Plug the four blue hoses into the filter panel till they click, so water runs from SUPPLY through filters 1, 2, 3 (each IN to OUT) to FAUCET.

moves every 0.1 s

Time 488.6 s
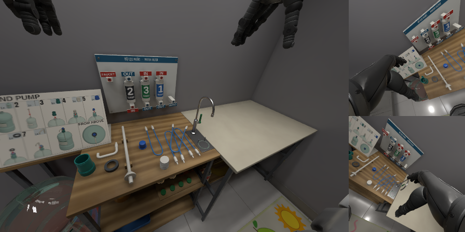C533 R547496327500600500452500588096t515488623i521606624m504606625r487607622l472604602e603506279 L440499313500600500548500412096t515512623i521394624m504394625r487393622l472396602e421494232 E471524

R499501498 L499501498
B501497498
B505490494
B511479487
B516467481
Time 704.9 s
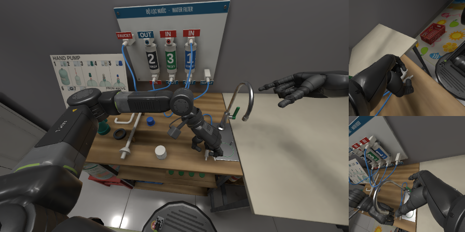C549 R568559318415552497513528595072t515488623i515606624m506544574r490540566l479539560e625523216 L521608294495599489410500544014t518474607i517432608m506456574r490460566l479461559e424562313 E518539

L509526502504512499500
L507520502
L504513501
L501506500500500500500
hold
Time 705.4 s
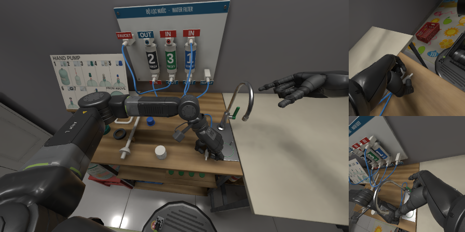C549 R568559318415552497513528595072t515488623i515606624m506544574r490540566l479539560e625523215 L524615295495599492414500551014t518474607i517432608m506456574r490460566l479461559e429566313 E518539

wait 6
L498501499
hold
hold
hold
L498504498
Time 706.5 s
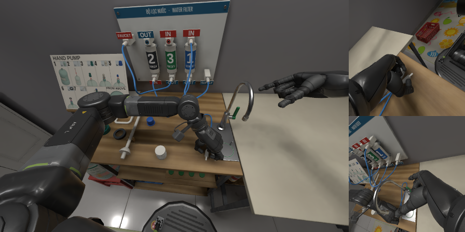C549 R568559318415552497513528595072t515488623i515606624m506544574r490540566l479539560e625523216 L524615295495599491414500551014t518474607i517432608m506456574r490460566l479461559e429566313 E518539

L497508497500501500500
L497512497
L498513497
L499512498
L499510498
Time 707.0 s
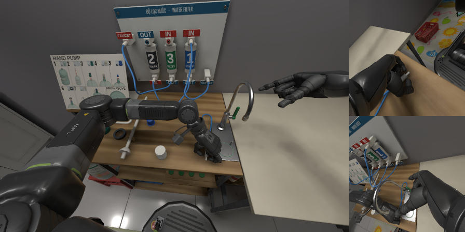C549 R568559318415552497513528595072t515488623i515606624m506544574r490540566l479539560e625523216 L523620294494599491414500551014t518474607i517432608m506456574r490460566l479461559e428569313 E518539

L498506499
L497504500
L494502501500499500500
L491502502499499500500
L486501504499498500500i499500500
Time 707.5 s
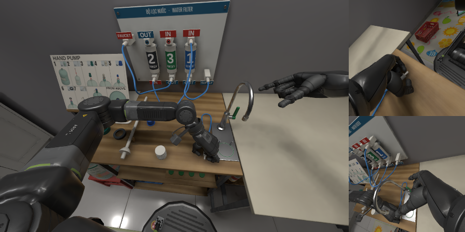C549 R568559318415552497513528595072t515488623i515606624m506544574r490540566l479539560e625523216 L521621295495599491414500551014t518474607i517432608m506456574r490460566l479461559e427570312 E518539

L483501505
L482500506500498501500
L484500505499498501500
L488500503
L492501502
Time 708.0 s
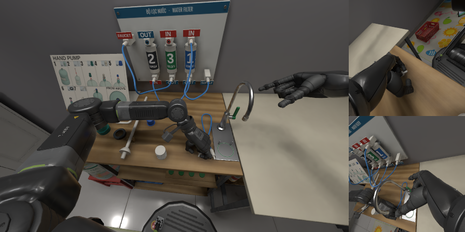C549 R568559318415552497513528595072t515488623i515606624m506544574r490540566l479539560e625523216 L515621298494599489412500548014t517473607i517432608m506456574r490460566l479461559e420570310 E518539

L500501500497498502500e508501503
L505501500494496504500
L509501505492495504500
L509501510492496504500
L508501512493497503500
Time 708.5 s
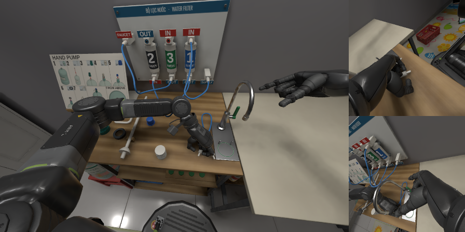C549 R568559317415552497513528595072t515488623i515606624m506544574r490540566l479539560e625523215 L517620300490597479410500543014t517473607i517432608m506456574r490460566l479461559e423569311 E518539

L506501510495498503500
L503501506497499501500
hold
L499500499500500500500
L499500499
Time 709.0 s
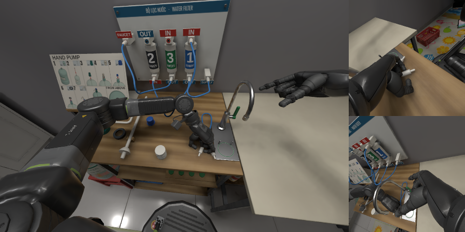C549 R568559317415552497513528595072t515488623i515606624m506544574r490540566l479539560e625523215 L519621302489596475409500542014t517473607i517432608m506456574r490460566l479461559e426570312 E518539

hold
hold
hold
Li500501500
L500501500500502500500t500495500i501505500
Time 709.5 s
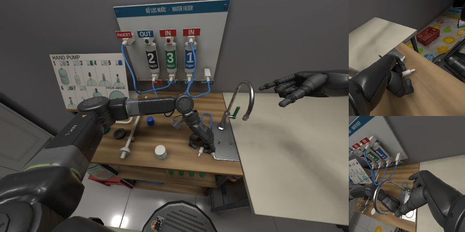C549 R568559317415552497513528595072t515488623i515606624m506544574r490540566l479539560e625523215 L519621302488596475409500542014t517473607i517433608m506456574r490460566l479461559e426570312 E518539

L501501501499503501500
L501502501499503501500i501505500
L500503499499502501500i500505500
L499503499t500499500i500505500
Lt500498500i501505500
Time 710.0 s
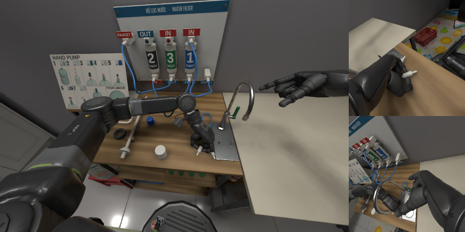C549 R568559318415552497513528595072t515488623i515606624m506544574r490540566l479539560e625523215 L519621303486596474411500545005t518469607i518440608m506456574r490460566l479461559e429570312 E518539

Lt500497500i501505500
Lt500499499i500502499
Lt500495497i501505497m500500498r500500498l500499498
Lt500491495i501508494m500500497r500500497l501500497
L499499499t501490496i502509495m500500497r500500497l501499497
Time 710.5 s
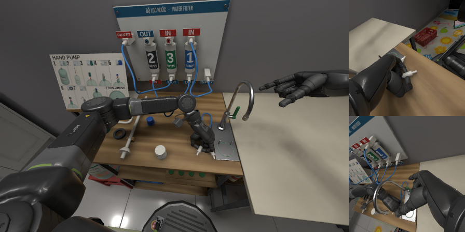C549 R568559318415552497513528595072t515488623i515606624m506544574r490540566l479539560e625523215 L519621303486596474411500545002t518466605i518442607m506456572r490460563l479461557e429571312 E518539

L499494498t501490496i502510495m500500497r500500497l501499498
L499486496t500492497i501509497m500500497r500500497l500500498
L498480493t500495498i500506498m500500497r500500497l500500498
L498478492t500496498i500505498m500500497r500500497l500500498e504490502
L498480492m500500497r500499497l500499498
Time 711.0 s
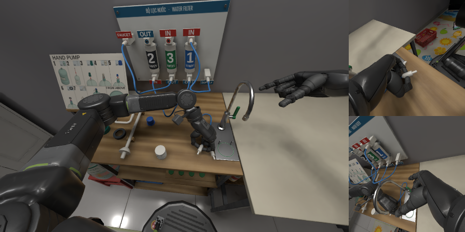C549 R568559318415552497513528595072t515488623i515606624m506544574r490540566l479539560e625523215 L519614301486596474411500545002t518466606i518442608m506456567r490460559l479460554e428568313 E518539

L499483494m500500497l500499498
L498489496m500500497r500499498l500499498
L499494498
Lm500499498r499499499l500499499
L499500498
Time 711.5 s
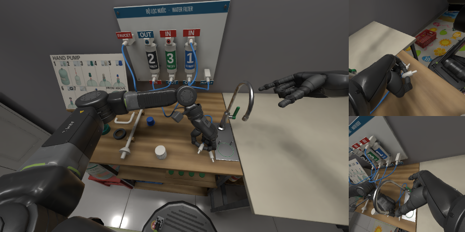C549 R568559318415552497513528595072t515488623i515606624m506544574r490540566l479539560e625523215 L519610300486596474411500545003t518466606i518442608m506455563r490458556l478458551e428565313 E518539

hold
hold
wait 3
L494499496500496500500
L488497494500490500500t501494497i502508495m500500501r500499500
L481495491500484500500t501491496i502511494
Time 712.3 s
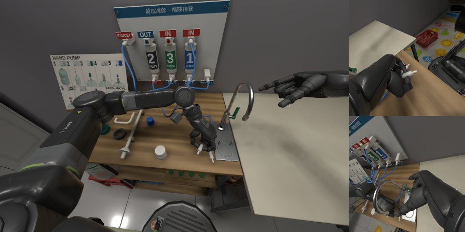C549 R568559318414552497513528595072t515488623i515606624m506544574r490540566l479539560e625523215 L518609299487595473409500541003t518466606i518442608m506455563r490458556l478458551e424565313 E518539

L478494490500480501500t501490495
L477492489499476502500t501489495i502511494
L477489490498473503500m500500499e468487490
L479486492497472504500t502487494i503513493
L482483494496472504500t502485492i503515491
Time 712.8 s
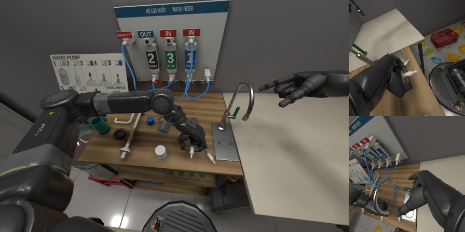C549 R568559318415552497513528595072t515488623i515606624m506544574r490540566l479539560e625523215 L508605295495595468400497504002t518466606i518443608m506455563r490457556l478458551e407559307 E518539

L486479496495472504500t503482490i504517489r500500499
L489475498495472504500t502480489i504519488
L492472500494473506500t502483491i503517489
L495469502492474508500i503516490r500499499
L499465504491475510500t502488494i502512493m500499499l500500499
